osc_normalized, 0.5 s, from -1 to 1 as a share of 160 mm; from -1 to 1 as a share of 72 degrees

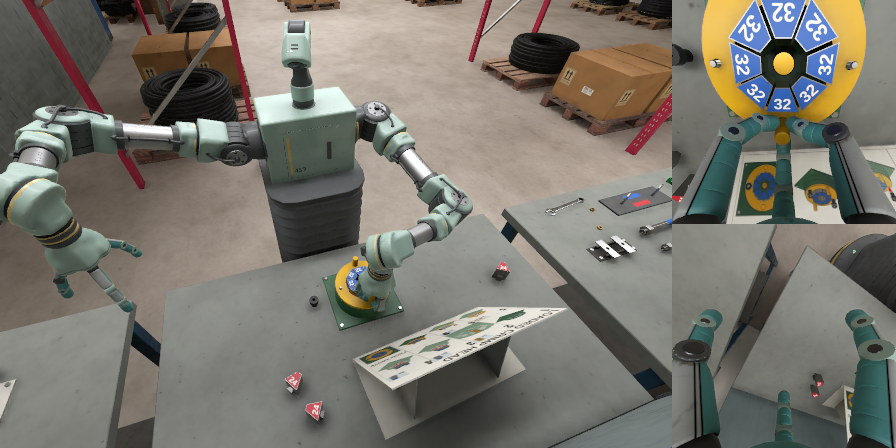R 384 -521 1153, 0 0 -100, 0 100 0, 142, tips 0 -82 147, 71 41 147, -71 41 147. L 483 58 939, -7 -1 -100, -50 86 3, 10, tips 0 11 145, 12 -7 146, -12 -7 145. Base. Camera 860 -167 1702, -65 21 -73, 30 95 0

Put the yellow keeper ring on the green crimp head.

[0.000, 0.000, 0.000, 0.000, 0.000, 0.000, -1.00, 0.000, 0.000, 0.000, 0.000, 0.000, 0.000, 0.000, 0.000, 0.000, 0.000, 0.000, 0.000, 0.000, 0.000, 0.000, 0.80, 0.000, 0.206, 0.138, 0.255, -0.135, 0.234, -0.247, -0.128, 0.202, 0.000, 0.000, 0.000]
